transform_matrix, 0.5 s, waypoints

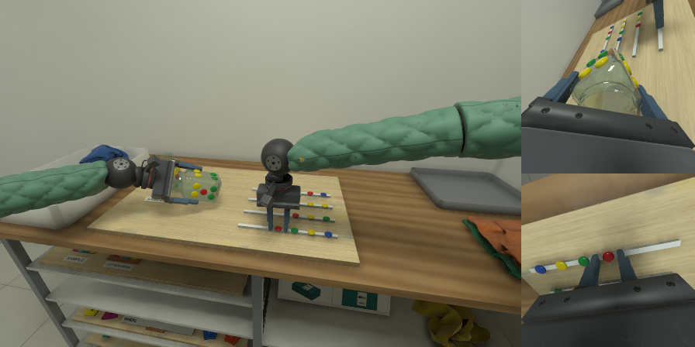R 662 148 838, 0 -3 -100, -14 99 -3, 31. L 698 425 900, 55 -76 -34, -71 -22 -66, 100. Camera 148 34 1264, 85 27 -45, 31 -95 0
right matrix: -0.990 -0.142 0.002 0.662 -0.142 0.989 -0.028 0.148 0.002 -0.028 -1.000 0.838; gripper: 0.031
left matrix: -0.430 -0.715 0.551 0.698 -0.610 -0.220 -0.761 0.425 0.665 -0.664 -0.342 0.900; gripper: 0.100

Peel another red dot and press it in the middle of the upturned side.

right matrix: -0.990 -0.143 0.004 0.663 -0.143 0.989 -0.038 0.148 0.002 -0.038 -0.999 0.836; gripper: 0.000
left matrix: -0.431 -0.714 0.552 0.699 -0.608 -0.222 -0.762 0.425 0.666 -0.664 -0.338 0.900; gripper: 0.090
